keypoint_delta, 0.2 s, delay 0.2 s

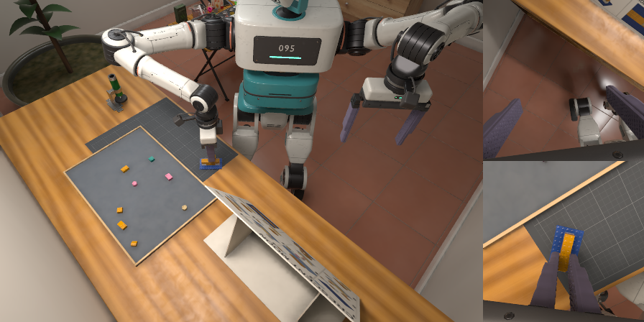R -106 814 637, -1 100 0, -10 0 99, 15. L 329 567 502, 0 100 0, -100 0 7, 128. Base. Camera 1665, 0 80 60, 100 0 0

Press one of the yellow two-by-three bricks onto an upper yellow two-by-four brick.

R519511502498500515505501486 L500500500 B500500500
